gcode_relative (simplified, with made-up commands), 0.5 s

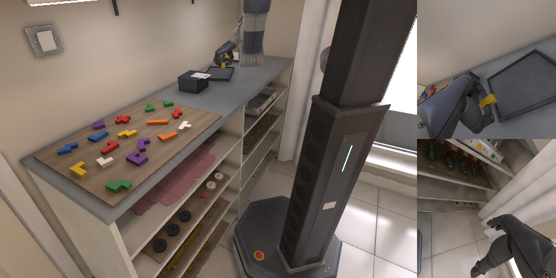R 220 -331 625, -1 0 -100, 100 1 -1, 96, tips 15 -12 123, 21 106 124, 4 106 125, -13 107 122, -28 104 102. L 576 172 948, 0 0 -100, -33 -94 0, 6, tips 18 -31 107, 19 -61 108, 6 -45 62, -10 -43 56, -22 -42 51. Base. Camera -620 503 1327, 81 -16 -56, -22 -98 -4

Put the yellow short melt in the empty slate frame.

T2 G91 G1 X13.8 Y-22.6 Z-29.9 A0.0 B0.0 C-4.6 S0.0
